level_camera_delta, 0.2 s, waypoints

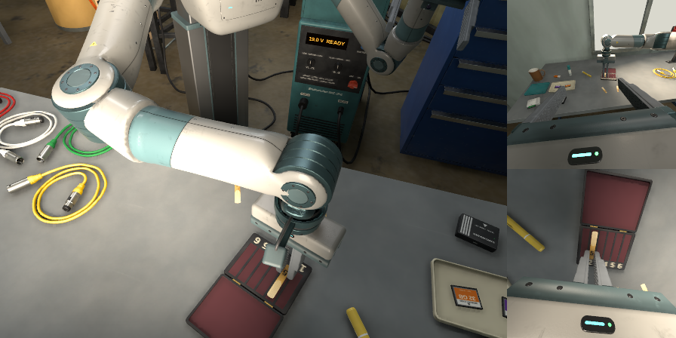R 65 538 246, 0 100 0, -82 0 57, 11. L 343 287 618, -38 30 -88, -93 -8 37, 128. Camera 565, 1 75 67, 100 -1 0

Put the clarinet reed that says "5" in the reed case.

R500507500500499501498 L500500500500500500500
